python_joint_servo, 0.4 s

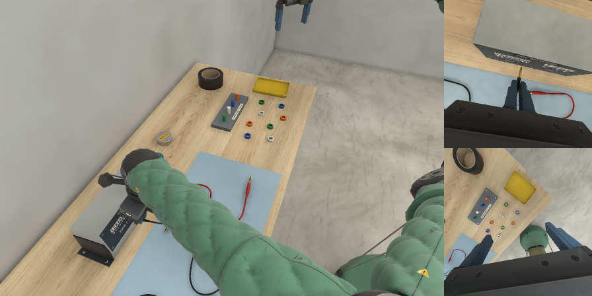R joints 117 12 -94 76 -65 97 -114, 794 127 339, 0 0 -100, 0 -100 0, 110. L joints 32 119 -48 106 103 -62 34, 483 849 103, 18 13 -97, 60 -80 0, 6. Torso joints 533. Camera -3 910 795, 60 -38 -70, -52 -85 1
right.servo_j([2.043, 0.202, -1.642, 1.334, -1.130, 1.698, -1.997])
right.gripper.move(0.110)
left.servo_j([0.563, 2.080, -0.831, 1.852, 1.804, -1.077, 0.593])
left.gripper.move(0.006)
torso.move(0.533)

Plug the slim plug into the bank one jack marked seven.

right.servo_j([2.042, 0.201, -1.642, 1.332, -1.130, 1.698, -1.997])
left.servo_j([0.559, 2.073, -0.826, 1.842, 1.802, -1.080, 0.592])
left.gripper.move(0.000)
